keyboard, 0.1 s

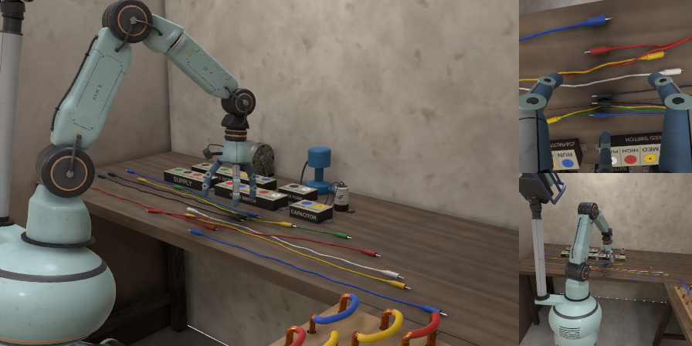R -79 486 1546, -9 99 -11, -19 9 98, 134, tips 0 -75 147, 65 38 147, -65 37 147. Base. Camera 560, 0 26 96, 100 1 0

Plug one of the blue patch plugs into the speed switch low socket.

> d4 r1 w1 e7 l1 x17 thumb 0 2 0 index -3 -2 0 middle 3 -2 0
